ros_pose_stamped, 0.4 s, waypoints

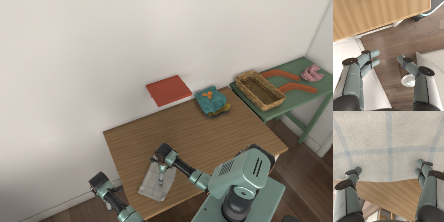R 483 -212 26, 0 0 -100, 30 -95 1, 122, tips 0 -70 146, 12 69 147, -12 69 147. L 592 86 72, -1 -7 -100, -70 72 -4, 39, tips 0 29 146, 12 -28 147, -12 -28 147. Base. Camera 33 296 1297, 43 -52 -74, -79 -61 -3
right_pose: {position: {x: 0.4827, y: -0.2120, z: 0.0262}, orientation: {x: 0.988, y: 0.154, z: 0.002, w: 0.002}}
right_gripper: {position: 0.1223}
right_thumb: {thumb_x: 0.0000, thumb_y: -0.0704, thumb_z: 0.1456}
right_index: {index_x: 0.0115, index_y: 0.0690, index_z: 0.1469}
right_middle: {middle_x: -0.0115, middle_y: 0.0691, middle_z: 0.1472}
left_pose: {position: {x: 0.5925, y: 0.0864, z: 0.0721}, orientation: {x: 0.376, y: -0.926, z: 0.029, w: 0.017}}
left_gripper: {position: 0.0391}
left_thumb: {thumb_x: 0.0000, thumb_y: 0.0286, thumb_z: 0.1457}
left_index: {index_x: 0.0115, index_y: -0.0276, index_z: 0.1467}
left_middle: {middle_x: -0.0115, middle_y: -0.0275, middle_z: 0.1467}
base: {forward: 0.0000, left: 0.0000, turn_left: 0.000}

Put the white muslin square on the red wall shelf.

right_pose: {position: {x: 0.4704, y: -0.2135, z: 0.0300}, orientation: {x: 0.989, y: 0.150, z: 0.002, w: 0.012}}
right_gripper: {position: 0.0928}
right_thumb: {thumb_x: 0.0000, thumb_y: -0.0581, thumb_z: 0.1457}
right_index: {index_x: 0.0115, index_y: 0.0495, index_z: 0.1468}
right_middle: {middle_x: -0.0115, middle_y: 0.0518, middle_z: 0.1472}
left_pose: {position: {x: 0.5926, y: 0.0866, z: 0.0724}, orientation: {x: 0.376, y: -0.926, z: 0.029, w: 0.017}}
left_thumb: {thumb_x: 0.0000, thumb_y: 0.0286, thumb_z: 0.1458}
left_index: {index_x: 0.0115, index_y: -0.0283, index_z: 0.1464}
left_middle: {middle_x: -0.0115, middle_y: -0.0277, middle_z: 0.1471}
base: {forward: 0.0000, left: -0.0002, turn_left: 0.000}
